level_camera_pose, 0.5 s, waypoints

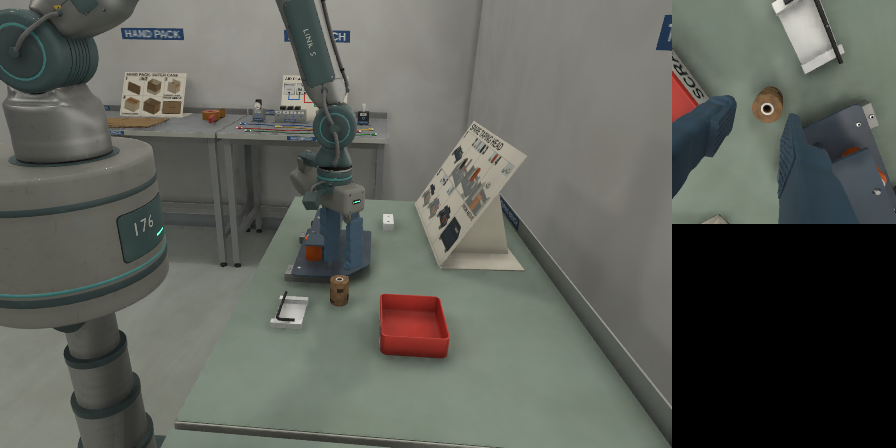R 1 380 766, 0 100 -1, -64 0 77, 46. Base. Camera 1324, 1 38 92, 100 -1 0
R500595442500600499436500577046 B500500500

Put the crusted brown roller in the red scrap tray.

R500610441501600500436500577046
